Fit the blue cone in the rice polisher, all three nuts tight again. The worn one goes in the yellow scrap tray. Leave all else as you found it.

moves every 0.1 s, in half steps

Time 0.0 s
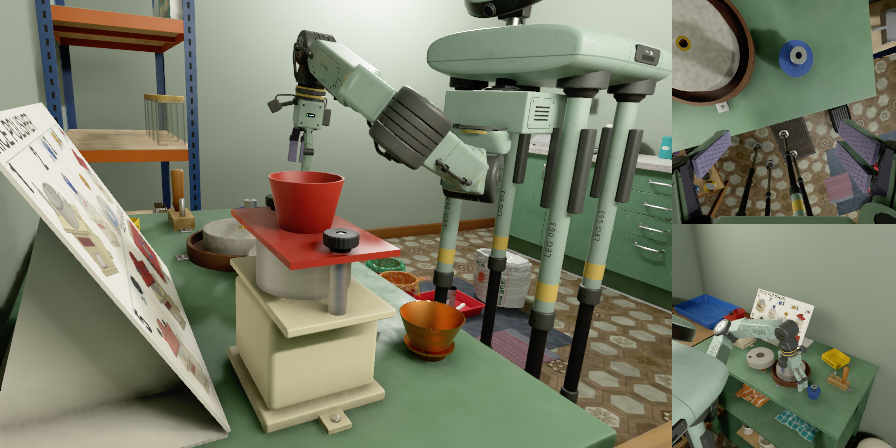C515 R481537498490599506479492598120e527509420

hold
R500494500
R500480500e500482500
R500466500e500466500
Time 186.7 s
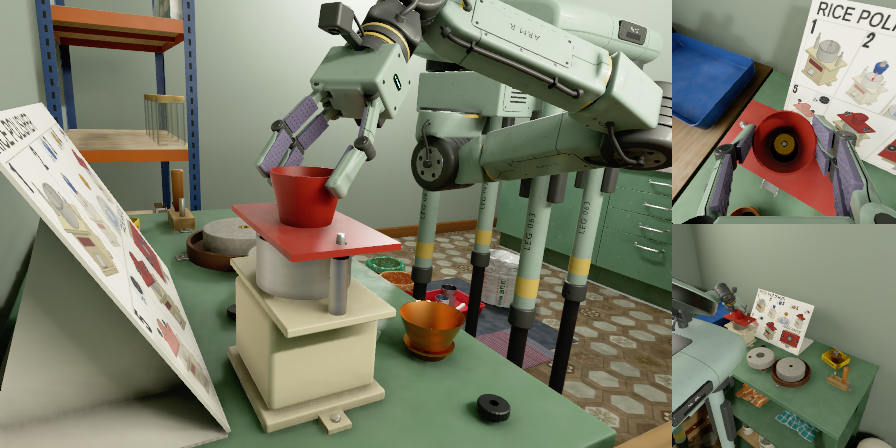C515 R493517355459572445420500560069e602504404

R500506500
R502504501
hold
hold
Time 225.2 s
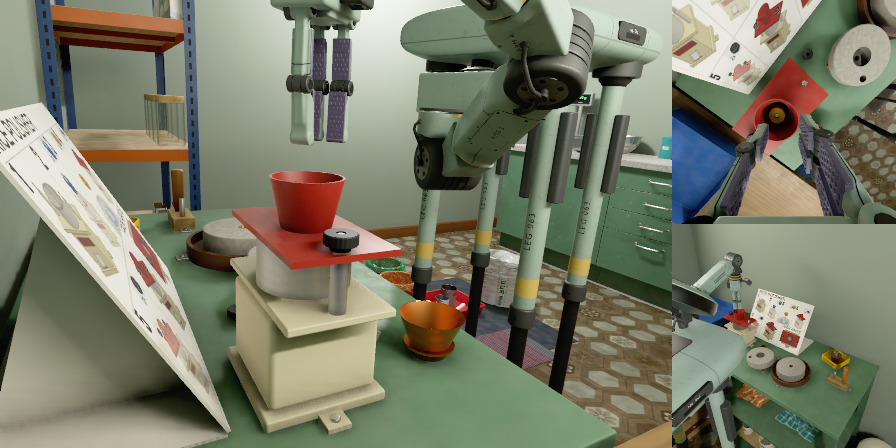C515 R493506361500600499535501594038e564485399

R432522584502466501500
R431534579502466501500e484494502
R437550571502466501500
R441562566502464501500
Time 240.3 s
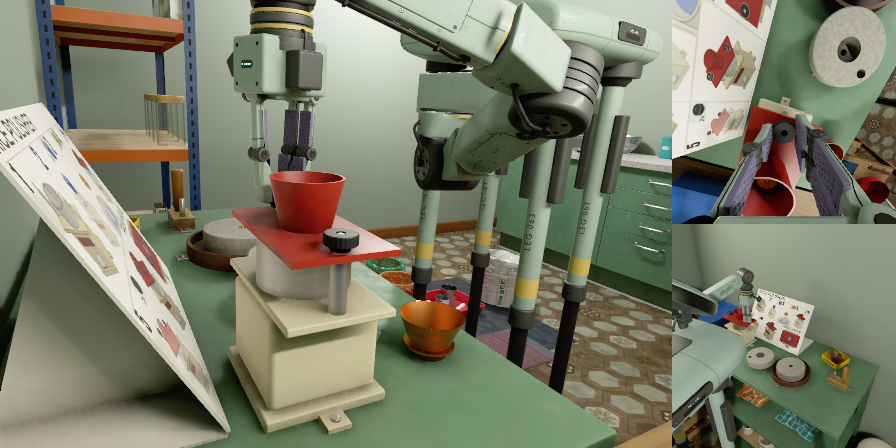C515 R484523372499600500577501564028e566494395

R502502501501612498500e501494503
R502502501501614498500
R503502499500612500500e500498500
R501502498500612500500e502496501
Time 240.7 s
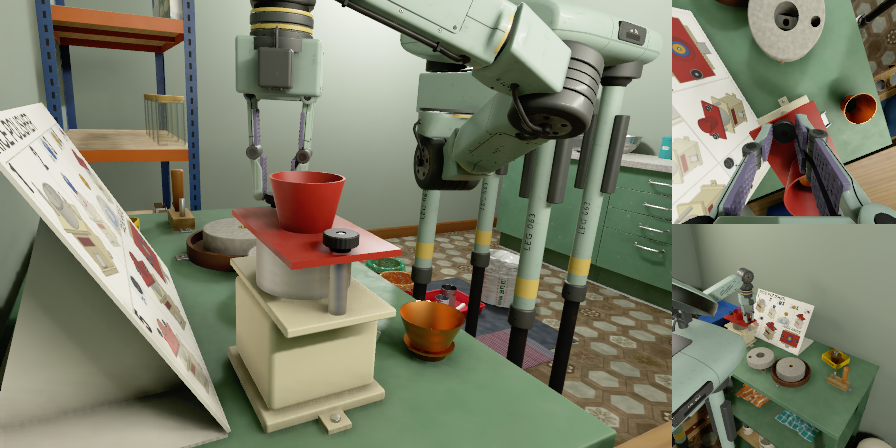C515 R485523373499600500599501488028e566495395

R501502498498614499500
R501502498498612499500e499498502
R501502498500614500500
R501502498500604500500e497508497
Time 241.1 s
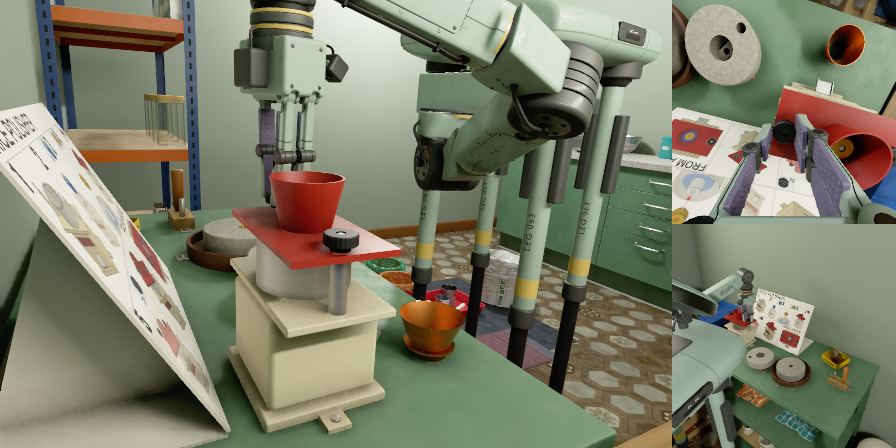C515 R485523373500600501559501419028e566495395

R501502498498566499500
R500500500498526499500
hold
hold
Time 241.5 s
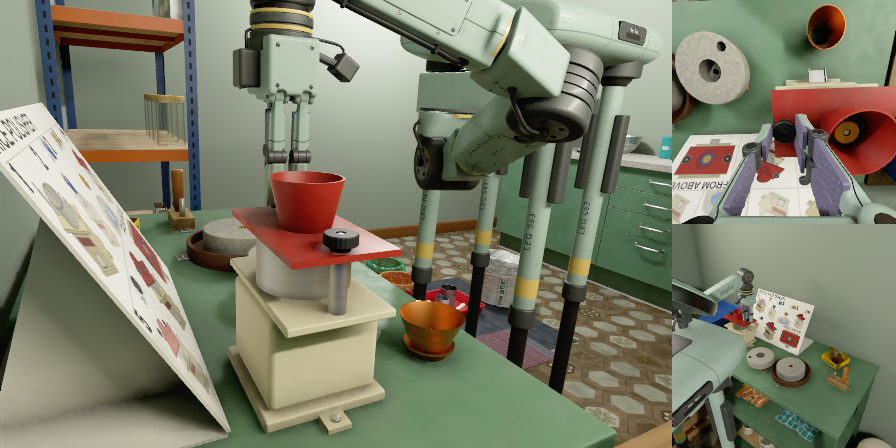C515 R485523373500600500542500409028e565496395

R501500498500496500510
R501500498500486500506
R500500500498448499500
R499498502498410499500
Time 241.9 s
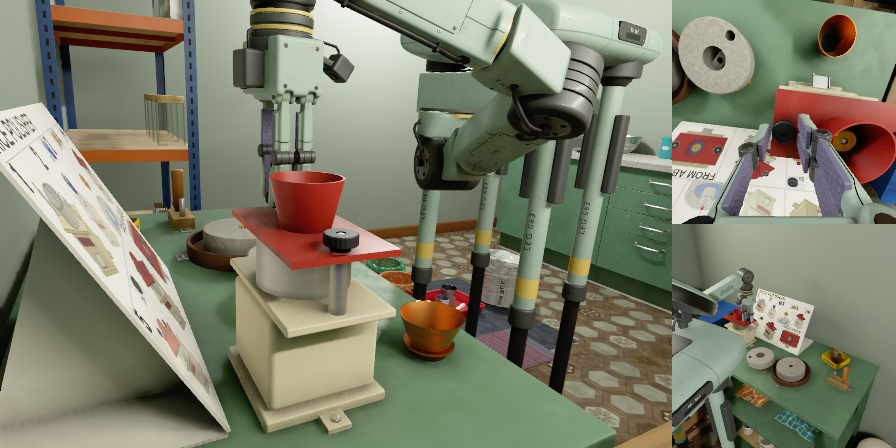C515 R485523373500600500563500422034e566495395

R499498502500392500500
R500500500500386500500
R500500500500386500500
R500500500500386500500e506466518
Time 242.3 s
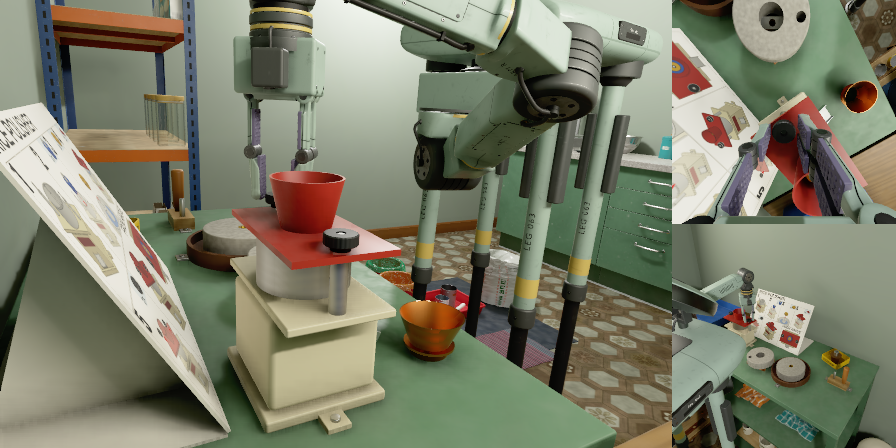C515 R485523373500600500600500492034e567489397

R500500500500390500500
R500498500500386500500e504480510
R500498500499386502500e503494503
R500502500499386502500e501502498
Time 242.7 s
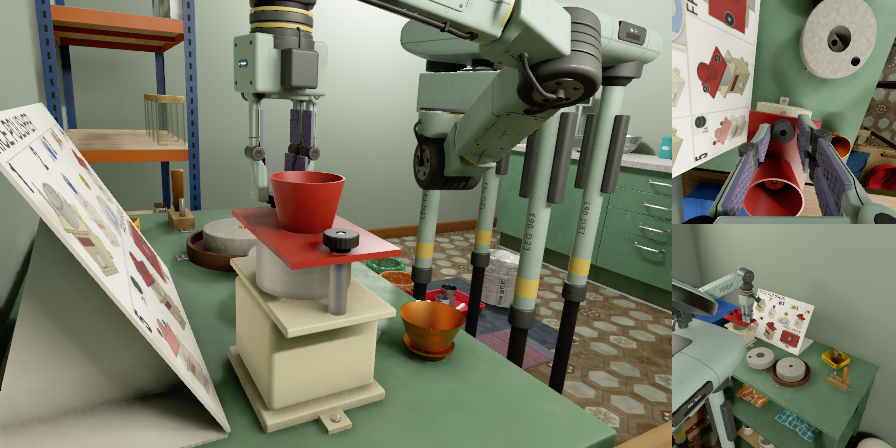C515 R485523373500600500574500567034e568485400

R500502500500386500500e500502500
R500500500500386500500e499504497
R500500500500388500500e499502497
R500500500500390500500e501496503
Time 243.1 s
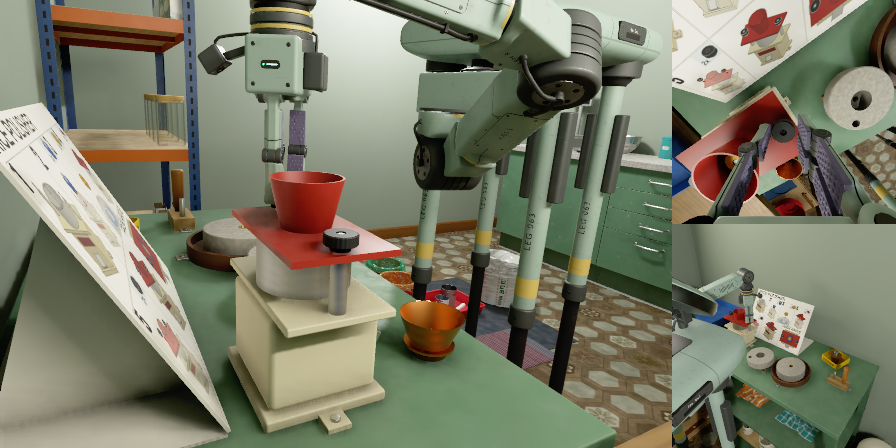C515 R485523373500600500501500600034e568485399

R500500500500386500500e500500500
R500500500500388500500e500500500
R498500499500388500500e499504497
R500500500500386500500
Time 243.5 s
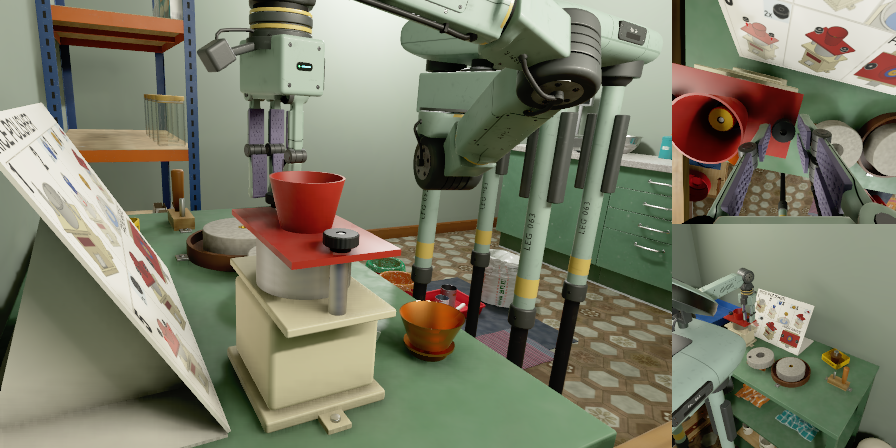C515 R484523373500600500428500570034e567485399

R500500500500388500500e500500500
R500500500500386500500e502500501
R500500500500386500500e500508496
R500500500500388500500
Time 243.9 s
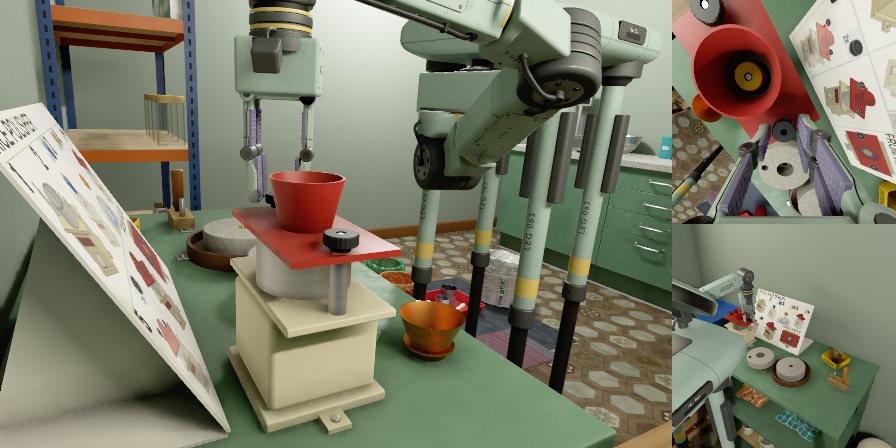C515 R485523373500600500400500496034e568485400

R500500500500388500500e500500500
R500500500500386500500e500500500
R500500500500388500500e499506497
R500500500500388500500e500500500
